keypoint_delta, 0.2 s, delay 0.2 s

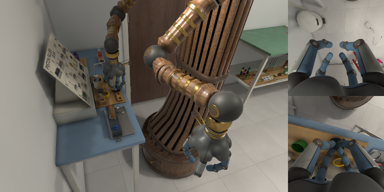R -168 678 916, 0 100 0, -19 0 -98, 11, tips 0 -15 177, 14 0 178, 0 15 178, -16 0 178. L 215 589 343, 1 100 2, 49 -2 87, 40, tips 0 30 179, 30 0 179, 0 -30 179, -30 0 179. Base. Camera 1514, 1 63 77, 100 -2 0

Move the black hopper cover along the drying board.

R500498500498499490502499511t500499500i501500500m500501500r499500500 L500500500502500504498500496t500500500i500500500m500500500r500500500 B500500500
